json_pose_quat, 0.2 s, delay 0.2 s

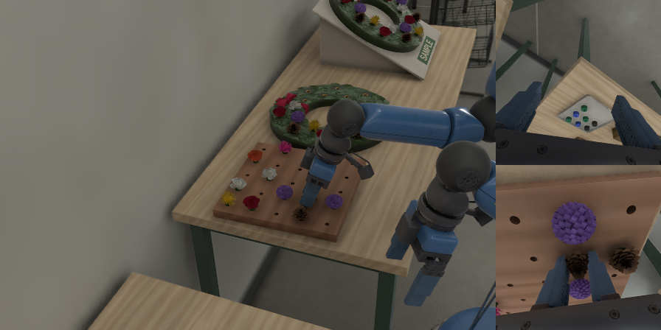R 558 -216 788, 33 -12 -94, 34 94 0, 28. L 454 137 887, 30 0 -95, 0 100 0, 94. Base. Camera 716 800 1618, -2 -81 -58, -99 8 -7
{"right": {"position": [0.558, -0.216, 0.788], "rotation": [0.174, 0.170, 0.969, -0.029], "gripper": 0.028}, "left": {"position": [0.454, 0.137, 0.887], "rotation": [0.151, 0.000, 0.989, 0.000], "gripper": 0.094}, "base": [0.000, 0.000, 0.000]}

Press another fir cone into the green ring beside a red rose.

{"right": {"position": [0.553, -0.223, 0.822], "rotation": [0.174, 0.168, 0.970, -0.029], "gripper": 0.025}}
